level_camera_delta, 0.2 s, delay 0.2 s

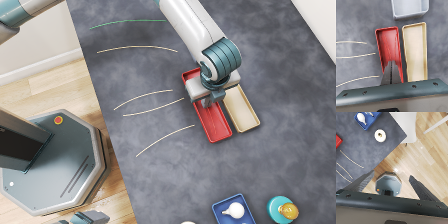R -178 508 -100, 0 100 0, -50 0 -86, 128. L 90 723 269, 0 100 0, 93 0 36, 1. Camera 743, -4 95 32, 100 4 0

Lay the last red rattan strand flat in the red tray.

R500500500500500500500 L499500500500500500521
